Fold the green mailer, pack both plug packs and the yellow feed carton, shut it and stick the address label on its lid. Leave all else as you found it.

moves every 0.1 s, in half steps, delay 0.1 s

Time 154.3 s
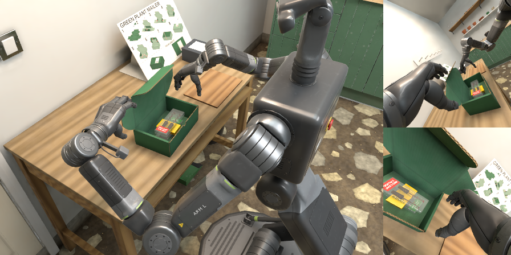C543 R494698518499600500410499544083t515498625i521595625m504595625r488597622l472595607e575690537 L447667434522574563475567430082t515502624i521405625m504405625r487404622l472403606e477695355

R513456540493454519500
R499452520492442524500
R492450514492438526500
R493448515492438526500 L499490520496506503500
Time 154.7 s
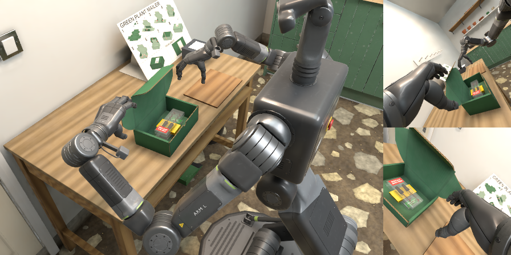C543 R496690525487599493402488513083t515498625i521595625m504595625r488597622l472595607e590685543 L447667434522574563475567430082t515502624i521405625m504405625r487404622l472403606e477695355

R493446515490438526500 L496476562487520506500
R491448516491438528500 L490472593485530509500
R489450516491438528500 L482480605492534510500
R491450516490436526500 L471494602506536509500
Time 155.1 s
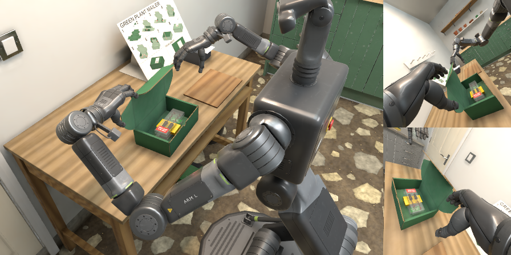C543 R493680528476595479408471474083t515498625i521595625m504595625r488597622l472595607e593682545 L446664446527580554463561430082t515502624i521405625m504405625r487404622l472403606e469689365

R490448514490436526500 L462504598517536507500
R490448512491436528500 L468508575519530505500
R490448510493436528500 L484504539513516502500
R485450509493438528500
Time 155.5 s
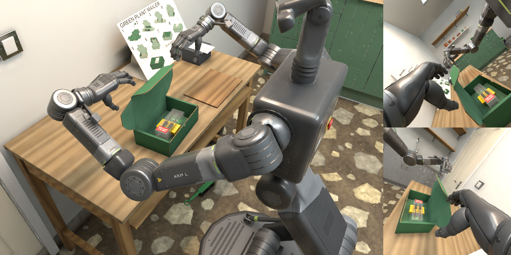C543 R491670531472588461434453442083t515498625i521595625m504595625r488597622l472595607e581681545 L440665464537576554446564446082t515502624i521405625m504405625r487404622l472403606e462679387

R477456506492440526500
R460470501492446526500
R440490494492458522500
R429506488493470519500
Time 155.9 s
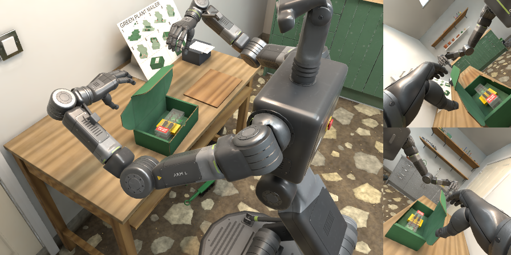C543 R485663531475580446470440426083t515498625i521595625m504595625r488597622l472595607e562672542 L439665464537575555446565447082t515502624i521405625m504405625r487404622l472403606e462678389

R429510488493476517500
R454508490496484511500
hold
hold
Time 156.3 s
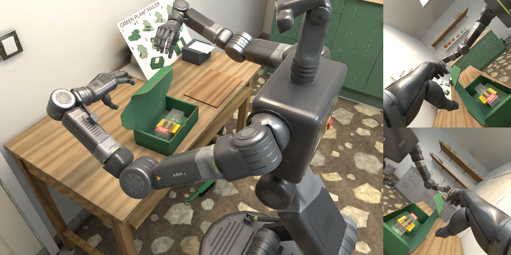C543 R473664529476575438488434425083t515498625i521595625m504595625r488597622l472595607e545661536 L439665464537575555446565447082t515502624i521405625m504405625r487404622l472403606e462678389

hold
hold
R502498500
hold
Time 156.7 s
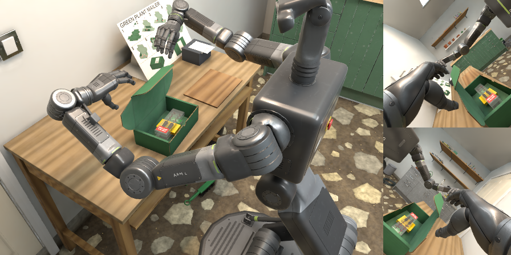C543 R473664529476575438488435425083t515498625i521595625m504595625r488597622l472595607e544661535 L439665464537575555446565446082t515502624i521405625m504405625r487404622l472403606e462679389

R501498496 L502498498
R501498496 L502498498
hold
L502498498
hold
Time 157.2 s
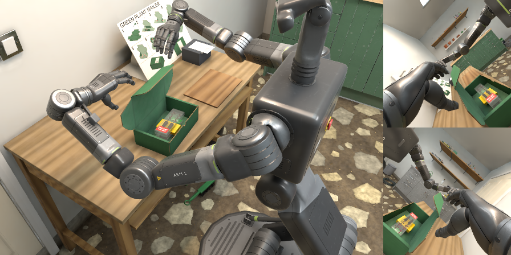C543 R473664529476575438487435425083t515498625i521595625m504595625r488597622l472595607e544661535 L439665464537575555446565447082t515502624i521405625m504405625r487404622l472403606e462678389

hold
R491530485500494500500 L507530517500506500500
R481558473500490500500 L510558533500510500500
R481566475500490500500 L509568531
R490552488 L504554513500504502500
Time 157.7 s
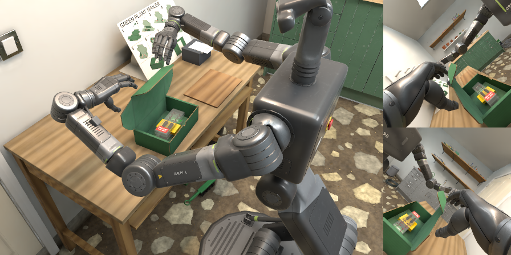C543 R470672526479575437491435425083t515498625i521595625m504595625r488597622l472595607e541661533 L440672467539575553444565449082t515502624i521405625m504405625r487404622l472403606e463679391

R499542494 L502542502
R505536495 L504534499
R506522497 L504524499
hold
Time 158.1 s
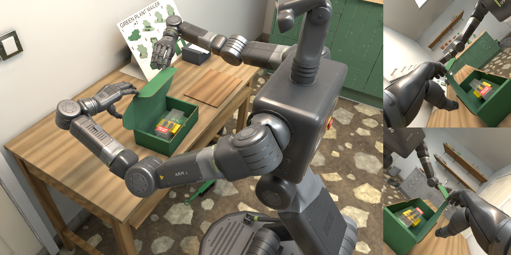C543 R470680525479575437492434425085t515498625i521599625m504595625r488597622l472595607e539662531 L440680468539575553443565450084t515502624i521400624m504405625r487404622l472403606e464682392

Ri500495501 Li499506501
Li499507502
R500502498i500493502 Li499508502
Li499509502
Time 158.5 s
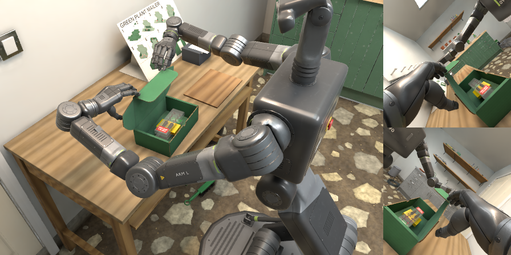C543 R470680525479575437492434425085t515498625i521600624m504595625r488597622l472595607e539662530 L440681468540575553443566450085t515502624i521400624m504404625r487404622l472403606e465683392

Ri500492502 Li499509502
Ri500491501 Li499510502
Li499510502
R502504498502506498500i500491501 L504504499496492501500i499511501m500499500
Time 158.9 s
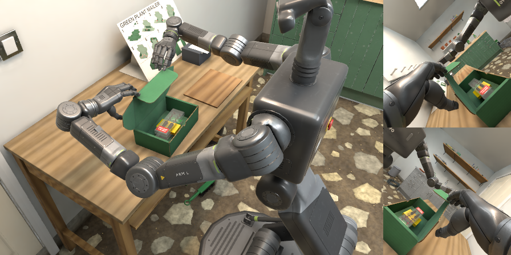C543 R470680525479574437492434425084t515498625i521598625m504595625r488597622l472595607e539662530 L440681468540575553443566450084t515502624i521401625m504405625r487404622l472403606e465683392

R508504497501518496500 L508502497494482499500
R513504494501530494500i499491502 L513504494493472497500i499511501
R517504491497534492500 L517506493497466492500
R516506487490534492500 L519506495500464488500i499510502
